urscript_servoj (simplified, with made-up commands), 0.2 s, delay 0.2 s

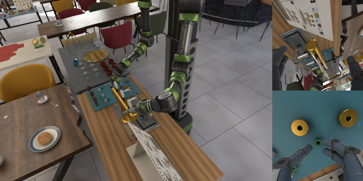R joints -13 -8 87 -34 -54 -120, 441 -186 31, -1 1 -100, -84 53 1, 21, tips 0 -20 146, 12 18 147, -12 18 146. L joints 34 22 83 65 -91 133, 583 360 293, 7 -54 -84, 83 -44 35, 126, tips 0 75 146, 12 -74 147, -12 -74 147. Torso joints 755. Base. Camera 893 893 1003, -39 -65 -66, -82 57 -8
right: servoj([-0.2248, -0.1479, 1.5196, -0.5872, -0.9369, -2.1017])
right: rq_move(212)
right: set_thumb([0.000, -0.020, 0.146])
right: set_index([0.012, 0.018, 0.147])
right: set_middle([-0.012, 0.018, 0.146])
left: servoj([0.5946, 0.3830, 1.4553, 1.1272, -1.5879, 2.3252])
left: rq_move(0)
left: set_thumb([0.000, 0.075, 0.146])
left: set_index([0.012, -0.074, 0.147])
left: set_middle([-0.012, -0.074, 0.147])
set_torso([0.755])
set_base([0.000, 0.000, 0.0000])

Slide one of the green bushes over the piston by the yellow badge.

right: servoj([-0.2251, -0.1272, 1.4305, -0.6185, -0.8797, -2.0519])
right: rq_move(213)
right: set_index([0.012, 0.019, 0.147])
left: set_thumb([0.000, 0.075, 0.145])
set_base([0.000, 0.000, 0.0001])
